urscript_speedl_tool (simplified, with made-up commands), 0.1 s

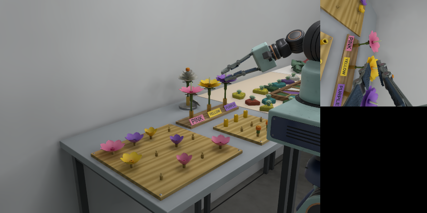R 266 284 1228, -86 46 22, -46 -89 5, 20. Base. Camera 475, -1 32 95, 100 4 0

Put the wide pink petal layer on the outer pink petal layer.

speedl(in_tool([0.196, 0.063, 0.064, 0.04, 0.12, -0.07]), a=5)
rq_move(218)
set_base([0.000, 0.000, 0.00])
